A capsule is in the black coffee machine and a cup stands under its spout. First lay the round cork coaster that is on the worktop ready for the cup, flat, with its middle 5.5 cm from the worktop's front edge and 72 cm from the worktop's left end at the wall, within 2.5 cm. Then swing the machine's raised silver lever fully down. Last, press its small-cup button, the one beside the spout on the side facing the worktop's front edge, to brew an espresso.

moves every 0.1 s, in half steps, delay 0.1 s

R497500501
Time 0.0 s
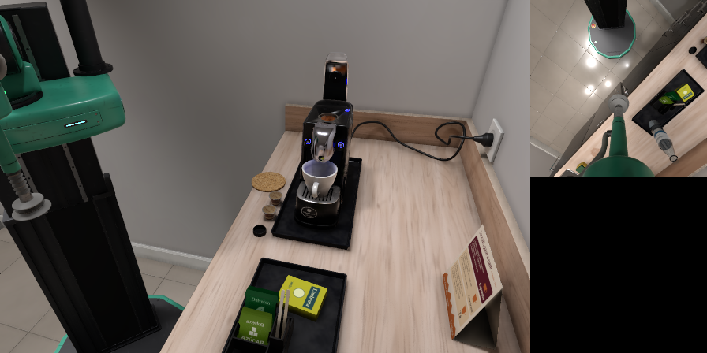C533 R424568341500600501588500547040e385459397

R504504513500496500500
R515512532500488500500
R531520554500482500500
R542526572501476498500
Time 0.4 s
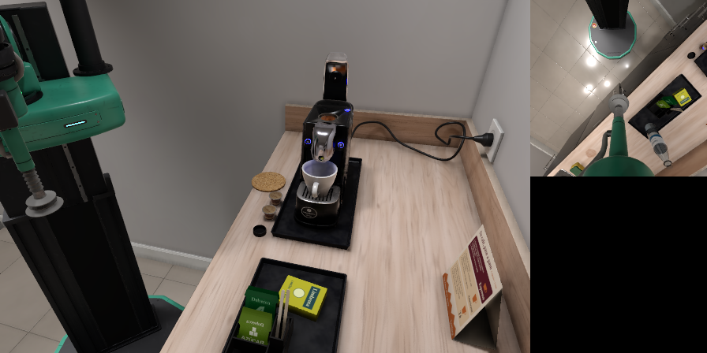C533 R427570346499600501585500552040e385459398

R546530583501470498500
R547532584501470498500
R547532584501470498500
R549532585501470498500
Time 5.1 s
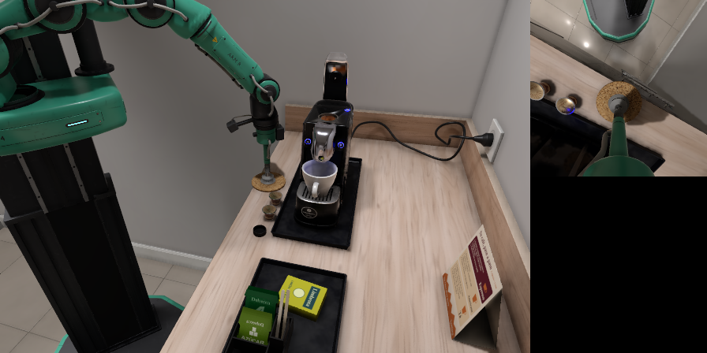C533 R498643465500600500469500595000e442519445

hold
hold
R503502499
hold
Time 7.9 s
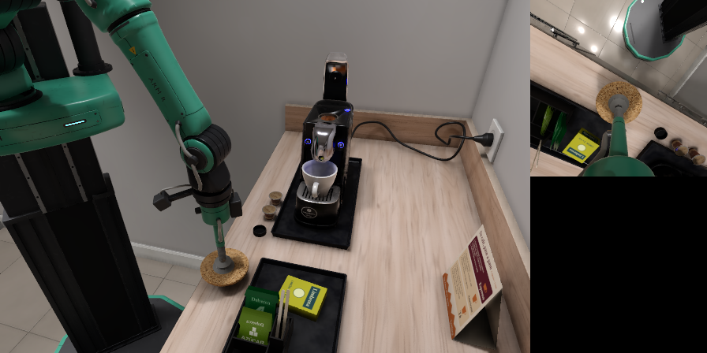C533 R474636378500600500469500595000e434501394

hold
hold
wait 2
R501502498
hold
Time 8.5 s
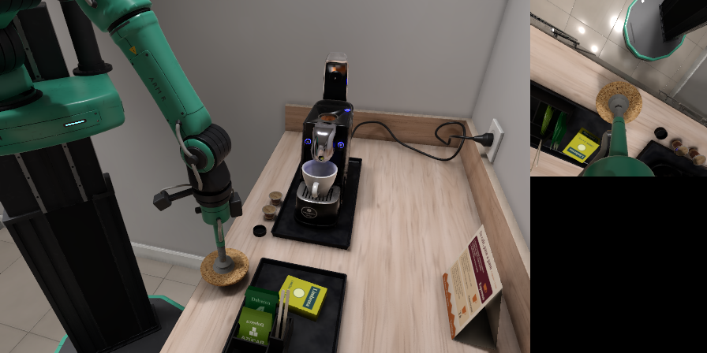C533 R474636378500600500469500595000e434501394

R501500498
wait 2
R504508497
R506518496
R506526496
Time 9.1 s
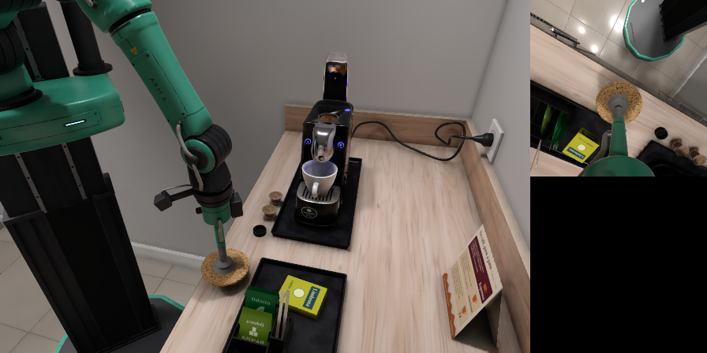C533 R475637378500600500469500595000e435503393

R504528497
R501524498
R499520497500500500530
R499512497
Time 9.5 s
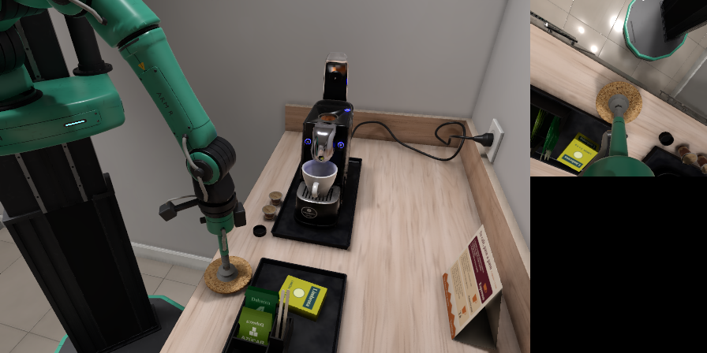C533 R476643378500600500469500595000e436507393

R501506498
hold
hold
hold
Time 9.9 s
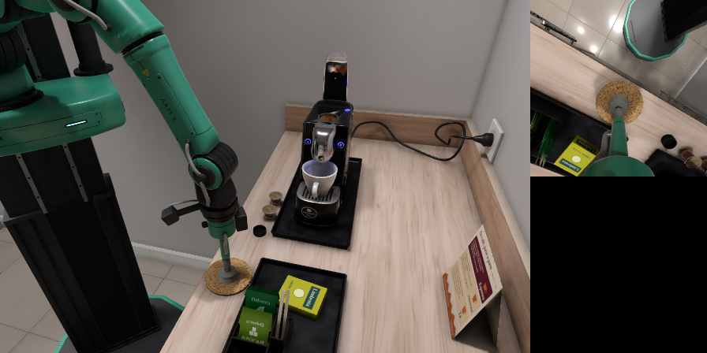C533 R476644378500600500469500595040e437508393

hold
hold
hold
hold
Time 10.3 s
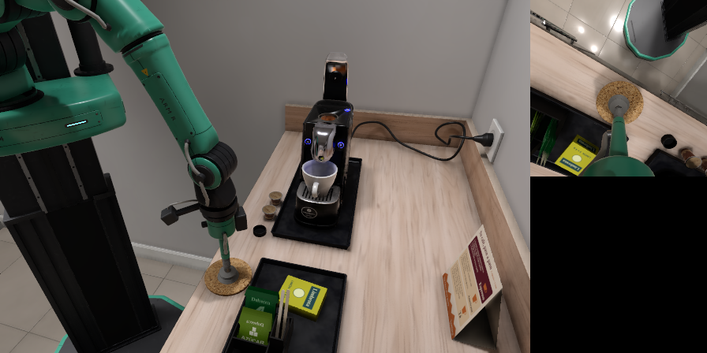C533 R476644378500600500469500595040e436507393

hold
hold
R495498502
R494498504
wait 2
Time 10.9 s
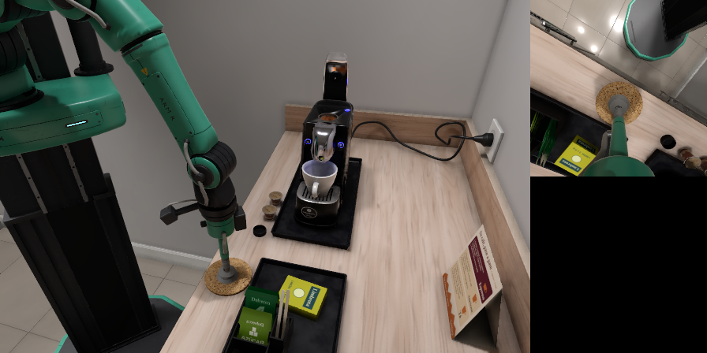C533 R476644378500600500469500595040e436507393

hold
R497484501
R497466501
R499434506
R504408515
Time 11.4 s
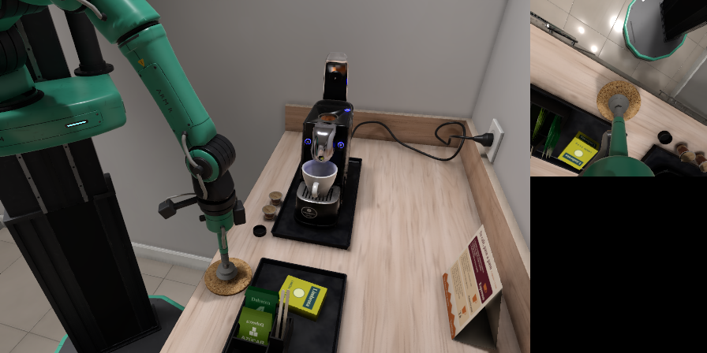C533 R475639378500600500469500595040e435504393

R513406540499500493500
R521422564497500487500
R528434579496500487500
R533442586496500487500
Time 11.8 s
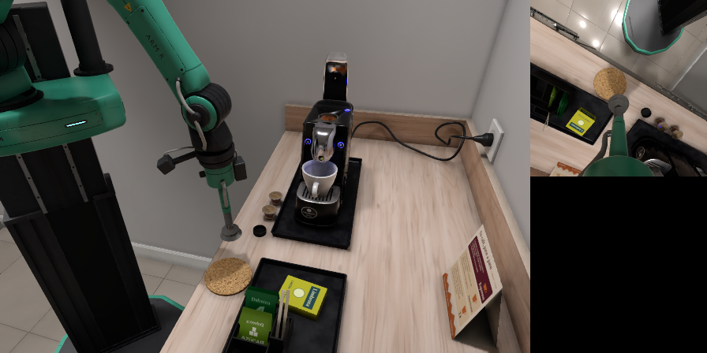C533 R480619391508600497470505595040e428486404

R534446589496500485500
R532446588496498485500
R533446586496498485500
R531446585496500485500
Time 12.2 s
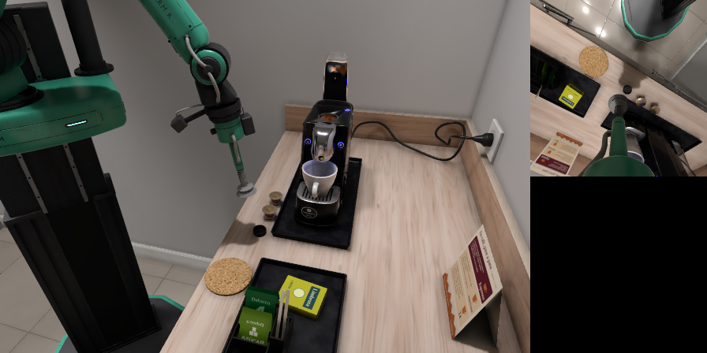C533 R489607410519598493470513595040e423479416

R532446588497500483500
R532446588497500483500
R533446586498500486500
R533446586498500486500
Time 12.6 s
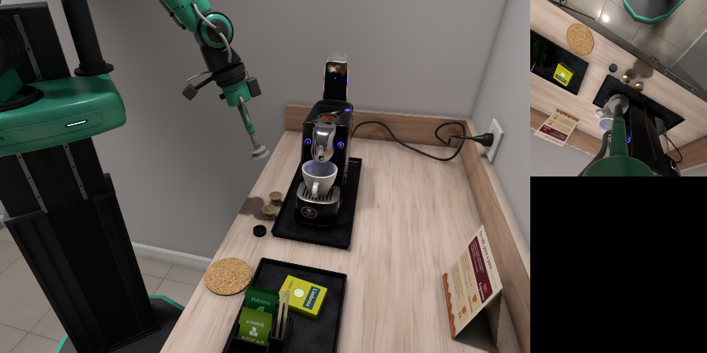C533 R496595430531595490472519594040e418475426

R533446586496500485500
R531446585496500485500
R533446586497500483500
R533446586497500483500
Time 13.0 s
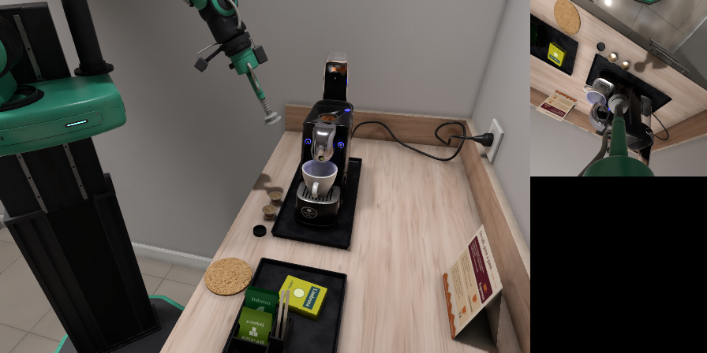C533 R503585446540591488474524593040e415474433

R531446585496500485500
R532446583496500485500
R534446584496500485500
R534446584495500484500
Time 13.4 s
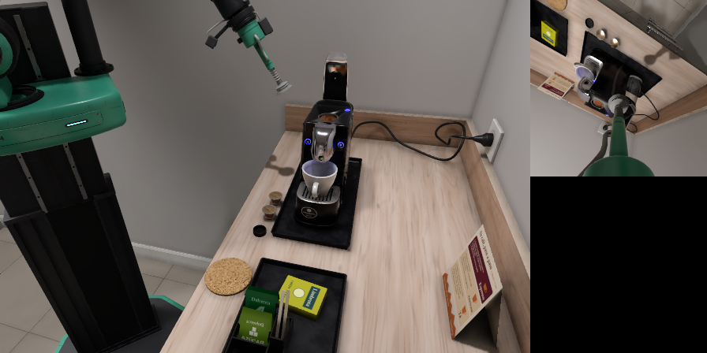C533 R511574466550585484477530593040e414475441

R535446582496500482500
R540448576497500483500
R560454555498500486500
R581464530496500489500
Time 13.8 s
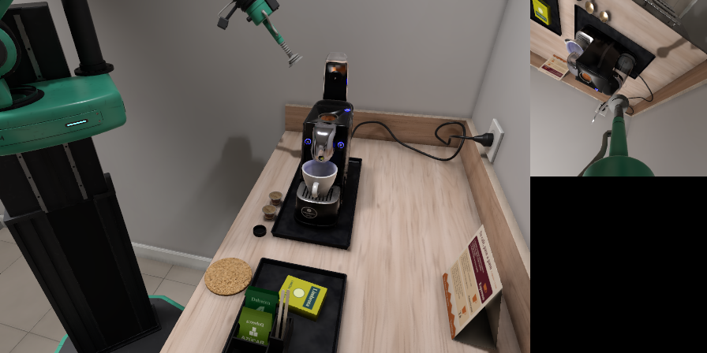C533 R522561485561577481482537591040e418483453

R596480497
R598492471
R578496465
R554496473
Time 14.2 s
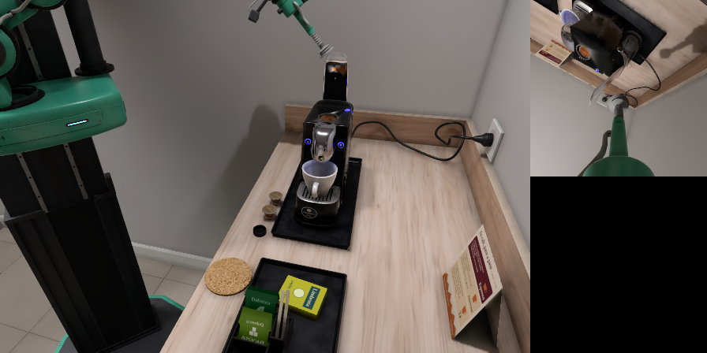C533 R542559482562576480483538591040e431498454

R525496486
hold
hold
hold
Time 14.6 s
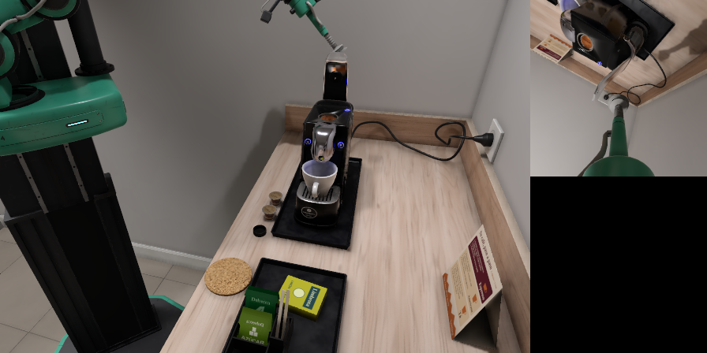C533 R546558480562576480483538591040e433501454

R497500496
hold
R498500495
R497500492
hold
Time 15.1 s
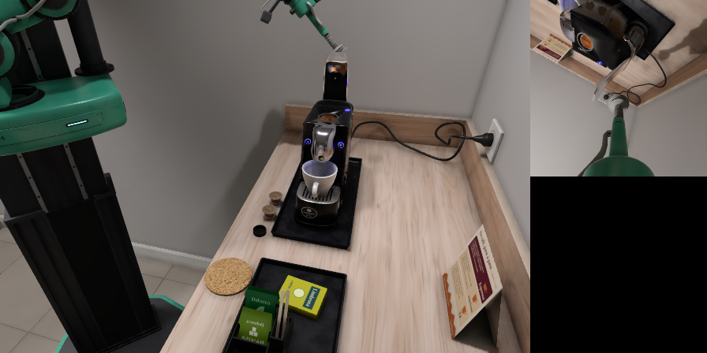C533 R546559480562576480483538591040e433501454

hold
hold
R489502481
R479506465
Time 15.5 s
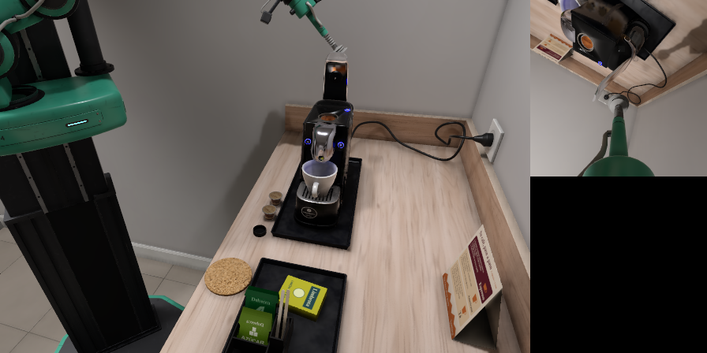C533 R546559479562576480483538591040e432499453

R478504455
R483502453
R488502445
R487506433500500500500
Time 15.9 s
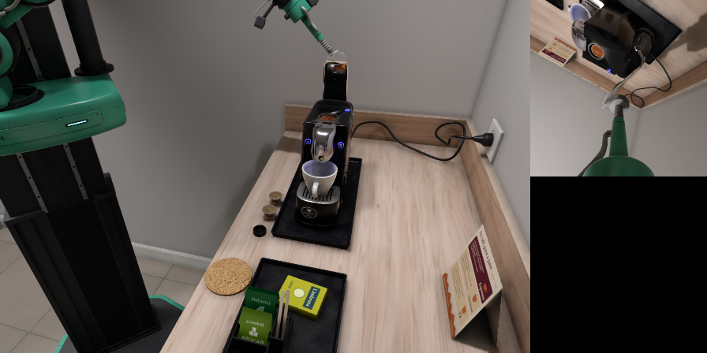C533 R542560469563575481483538591040e428490447

R483512427
R483518427
R485526428
R487534433
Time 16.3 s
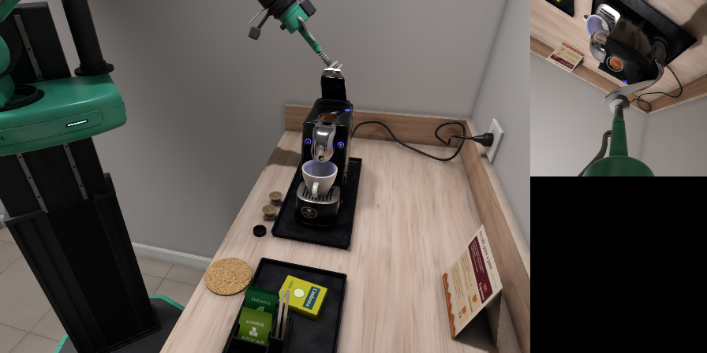C533 R539564454563575481483538591040e425483439

R487540437
R488542443
R488544452
R491542460
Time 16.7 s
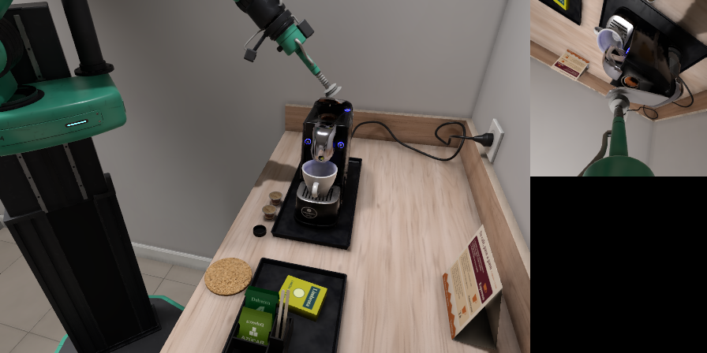C533 R537572442563575481483538591040e425483435

R496544469
R501544480
R504542488
R501540494
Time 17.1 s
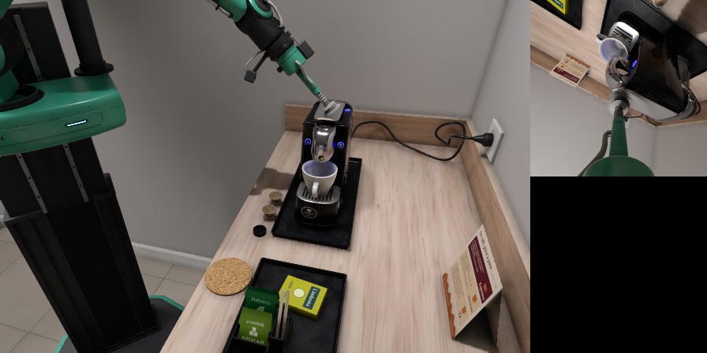C533 R537582437563575481483538591040e428487433

R496540496
R495536497
R490532497
hold
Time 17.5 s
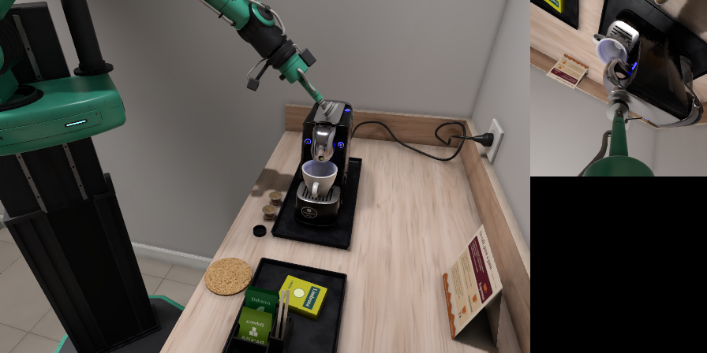C533 R538584437564575481483537591040e429489433

hold
R479510498
R464488500
R447464498498500504500
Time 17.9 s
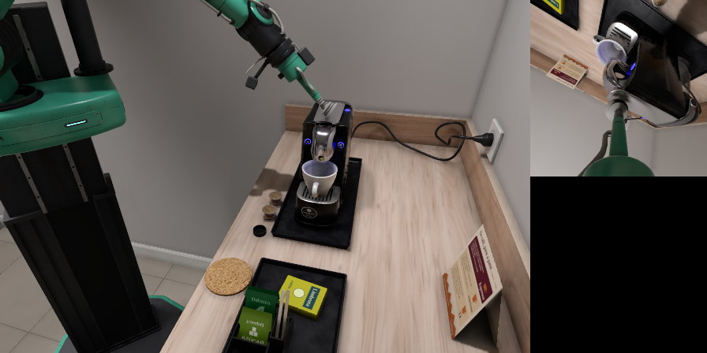C533 R535583438563575481483537591040e427487433

R432450493500500504500
R424464482504500511500
R417498469506500519500
R424528464506500523500
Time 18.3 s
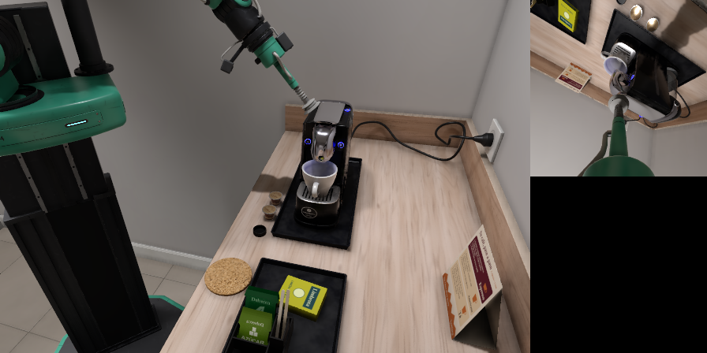C533 R519577434557581483480533592040e416475430

R441548466504500522500
R473568478503500513500
R503582490502500505500
R515570496
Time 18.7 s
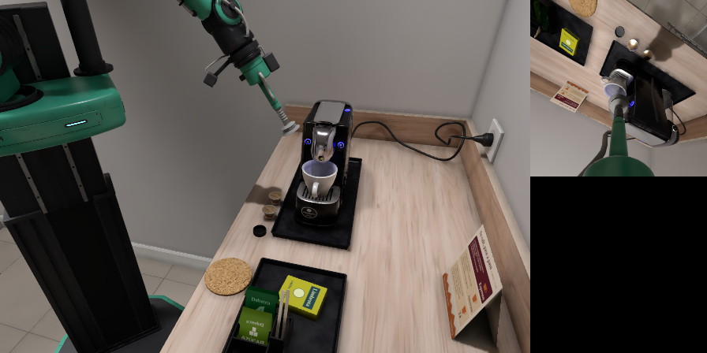C533 R512589429548586485476529593040e418476428

R514548498
R505524498
hold
hold
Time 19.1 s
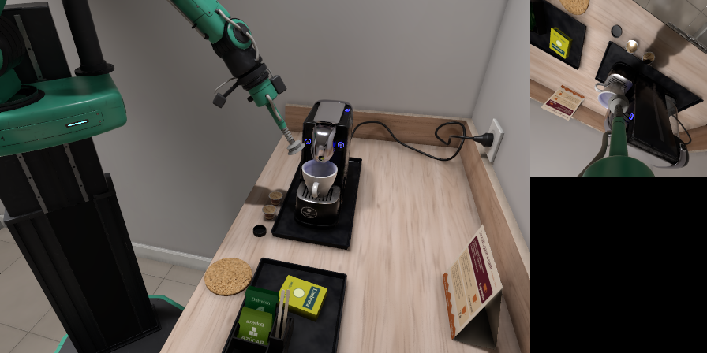C533 R515598429548587485476529593040e424483428

hold
hold
R499498502
R499498502
hold
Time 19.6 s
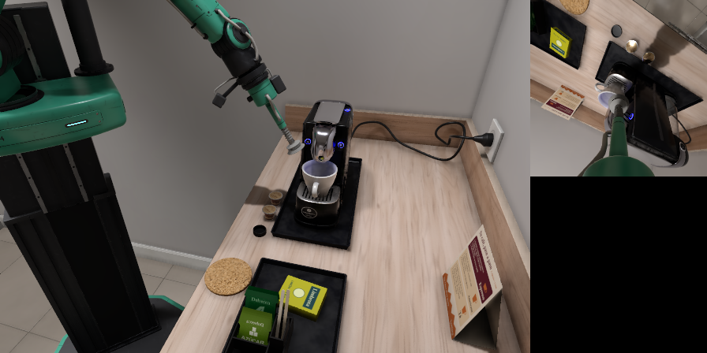C533 R515598429548587485476529593040e424483428

hold
R511500510
R523500521
R519500525
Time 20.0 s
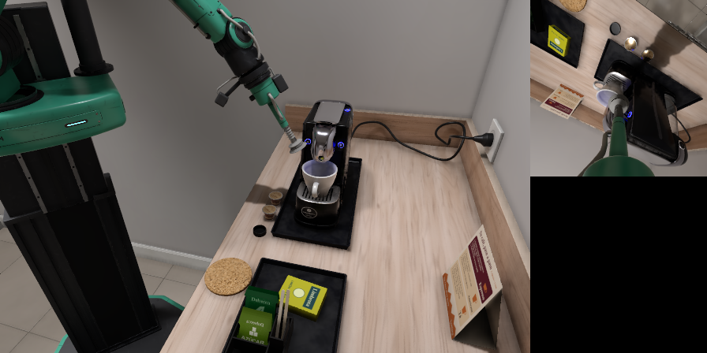C533 R517598431548587485476529593040e425484429

R509498522
R498498504
R494496486
R485498472
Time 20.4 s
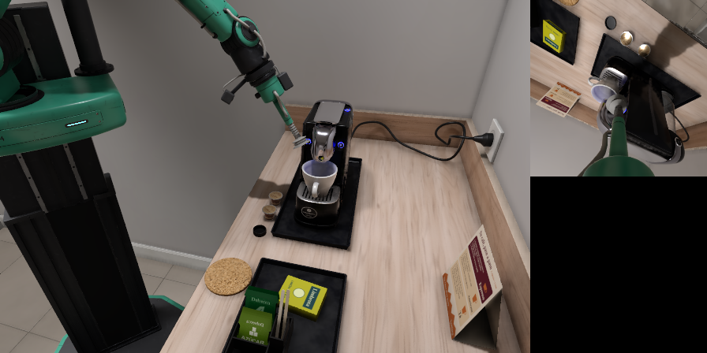C533 R519598434548587485476529593040e427486431

R482500473
R487500482
hold
hold
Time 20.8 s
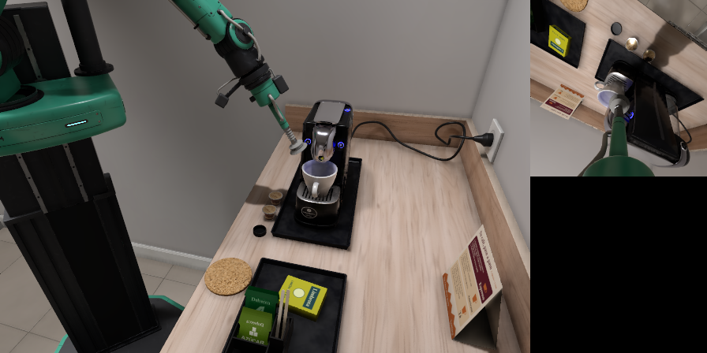C533 R516598429548587486476529593040e425484428

hold
hold
hold
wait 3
R509500509
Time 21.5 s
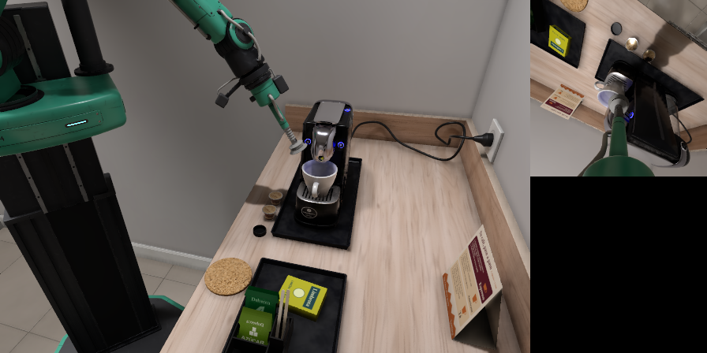C533 R516598429548587485476529593040e425484428

R518502518
R515502523
R509500522
R498496504
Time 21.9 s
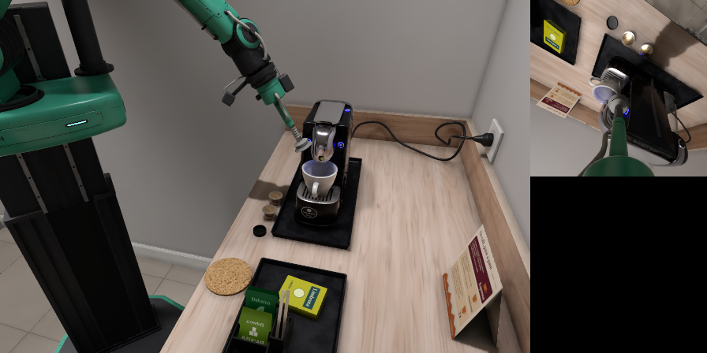C533 R520599434547587485476529593040e427487431

R492496485
R487498473
R481500475
R486500484
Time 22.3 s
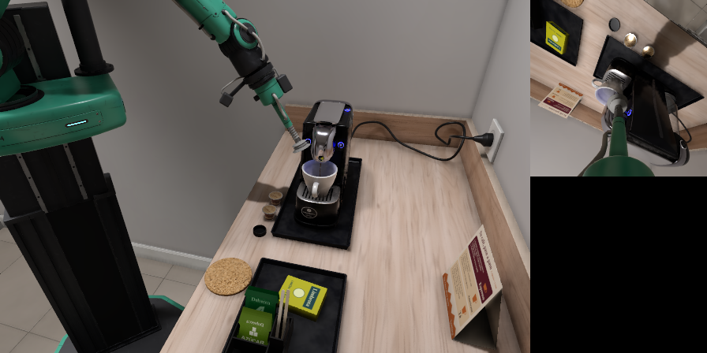C533 R517598430548587486476529593040e426485429

hold
hold
hold
hold
